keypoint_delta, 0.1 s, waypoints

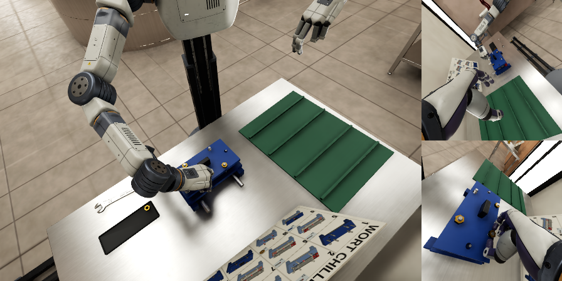R -106 660 290, 0 100 -1, 88 0 48, 13, tips 17 27 107, 17 67 108, 7 43 74, -10 40 66, -22 40 58. L 244 398 609, 0 100 0, 78 0 63, 70, tips 15 -5 125, 24 -89 125, 6 -89 125, -10 -40 66, -22 -40 59. Base. Camera 745, -9 82 57, 99 10 0

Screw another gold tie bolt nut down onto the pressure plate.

R502500500511500490486500515t499500499i501500500m500500500r500500499l500500500 L500501500505499503498499498t500500500i500500500m500499500l500500500 B500500500
